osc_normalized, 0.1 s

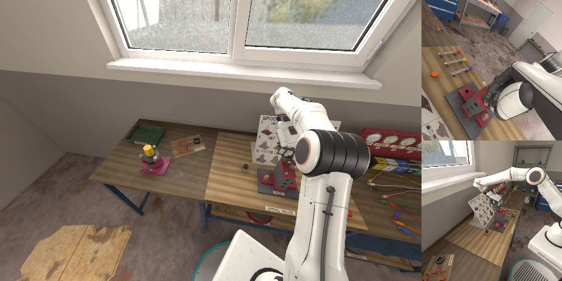R 591 142 222, -3 -4 -100, -63 -77 5, 0, tips 19 63 172, 32 74 174, 8 81 176, -15 61 79, -31 59 72. Base. Camera 7 204 807, 56 40 -73, 58 -82 0

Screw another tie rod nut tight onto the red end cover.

[0.002, -0.001, 0.012, 0.000, 0.000, 0.000, 1.00, -0.007, -0.037, 0.027, 0.002, 0.014, 0.006, 0.001, 0.018, 0.008, 0.000, 0.000, 0.000, 0.000, 0.000, 0.000, 0.000, 0.000, 0.000]
